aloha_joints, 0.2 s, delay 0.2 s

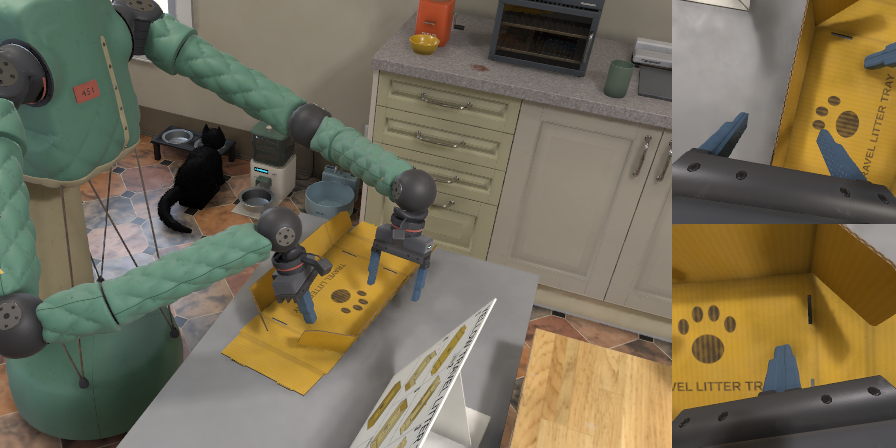R joints 52 41 -52 104 -130 91 44, 846 -230 17, 35 2 -94, 6 -100 0, 0. L joints 70 6 -57 59 -112 90 -52, 980 -113 65, 2 -31 -95, -99 11 -5, 92. Torso joints 590. Camera 1305 -1240 1010, -31 76 -57, 91 42 6
[1.221, 0.103, -0.994, 1.033, -1.948, 1.569, -0.910, 0.84, 0.912, 0.718, -0.899, 1.808, -2.270, 1.595, 0.759, 0.00, 0.590]

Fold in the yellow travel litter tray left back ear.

[1.221, 0.126, -0.925, 1.037, -1.931, 1.585, -0.795, 0.18, 0.902, 0.715, -0.907, 1.793, -2.275, 1.581, 0.752, 0.00, 0.590]
